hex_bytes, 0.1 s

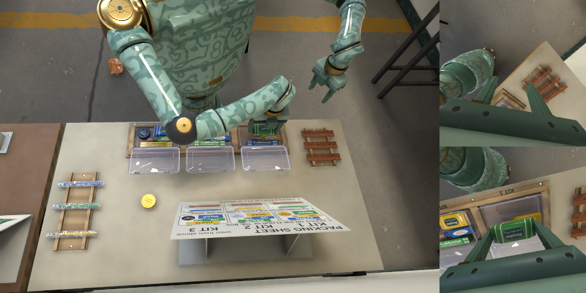R 203 802 477, 0 100 1, 100 0 7, 87. L 403 751 603, 0 100 -1, 54 0 -84, 60. Base. Camera 883, 5 89 45, 100 -6 0

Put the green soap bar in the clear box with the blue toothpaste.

85D82F80D8008008004E5800800800800800800753800800800
